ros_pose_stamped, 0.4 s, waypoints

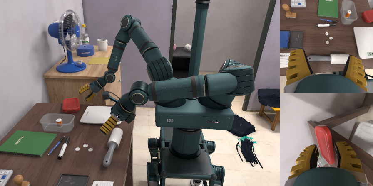R -90 -634 41, 34 -78 -53, -10 53 -84, 41. L 379 -382 178, -11 -63 -77, -99 17 0, 80. Camera 1094 -214 691, -88 -5 -46, -6 100 1
right_pose: {position: {x: -0.0900, y: -0.6342, z: 0.0408}, orientation: {x: -0.128, y: 0.865, z: -0.470, w: 0.124}}
right_gripper: {position: 0.0413}
left_pose: {position: {x: 0.3795, y: -0.3818, z: 0.1777}, orientation: {x: 0.605, y: -0.719, z: 0.221, w: 0.262}}
left_gripper: {position: 0.0805}

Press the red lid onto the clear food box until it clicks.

right_pose: {position: {x: -0.0733, y: -0.6688, z: 0.0061}, orientation: {x: -0.133, y: 0.865, z: -0.468, w: 0.122}}
right_gripper: {position: 0.0396}
left_pose: {position: {x: 0.3797, y: -0.3819, z: 0.1775}, orientation: {x: 0.605, y: -0.719, z: 0.220, w: 0.262}}
left_gripper: {position: 0.0800}
